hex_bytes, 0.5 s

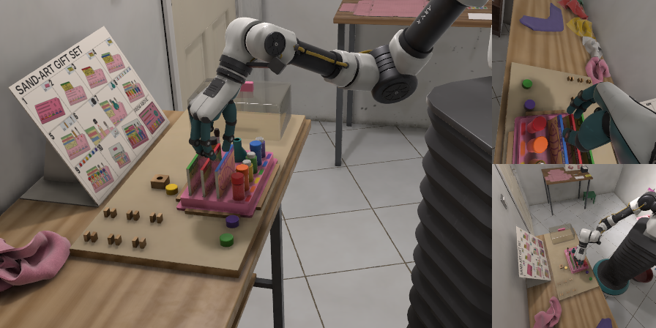R -83 556 1079, 0 100 0, -76 0 -65, 24, tips 15 27 124, 24 66 126, 6 66 125, -10 40 66, -21 39 60. Base. Camera 1541, -2 48 88, 100 5 0

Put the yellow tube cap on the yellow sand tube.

37A9DA9D67F77FB56F9D0800800800800800800800800800800800800800800800800800800
